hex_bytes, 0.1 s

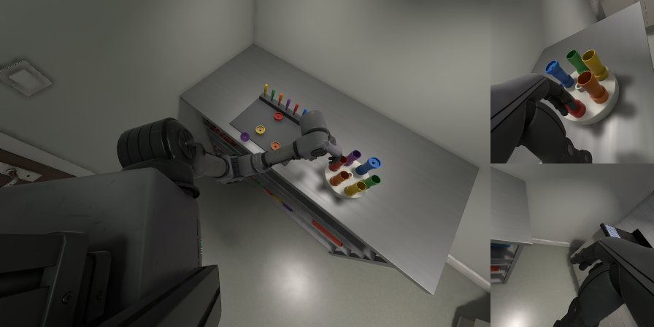R 380 390 -393, 0 100 0, 99 0 15, 96, tips 15 -12 123, 26 105 124, 5 106 125, -16 106 122, -40 102 103. L 309 616 292, 0 100 2, -100 0 9, 62, tips 15 -8 124, 24 -85 125, 5 -85 125, -11 -40 66, -27 -38 60. Base. Head 81 66. Camera 1617, 0 91 41, 100 0 0

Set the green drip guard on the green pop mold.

80080080080080080000080080080080080080080080080080080080080080080075D8E986D80480B79E5A3800800800800800800800800800800800800800800800800800800800800
